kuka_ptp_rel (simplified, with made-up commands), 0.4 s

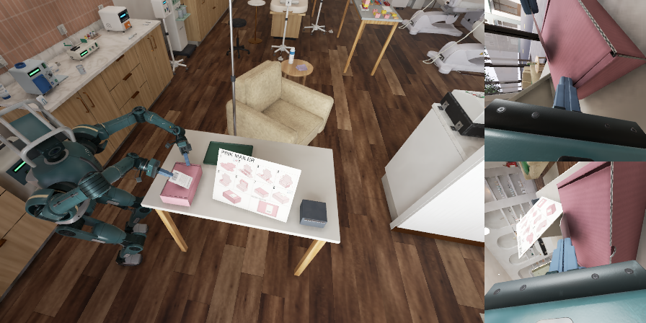R joints 123 4 -118 110 -124 88 34, 517 -21 982, 87 -23 -43, -41 10 -90, 0. L joints 89 43 -93 79 -37 43 25, 593 90 937, 24 -85 -47, -11 45 -88, 0. Torso joints 288. Base. Camera 846 -755 1929, 5 64 -76, 100 -8 0

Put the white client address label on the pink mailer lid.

R: PTP_REL {A1 -2.81, A2 -1.89, A3 -1.67, A4 1.07, A5 -2.14, A6 1.44, A7 4.00}
L: GRIP(0.3)
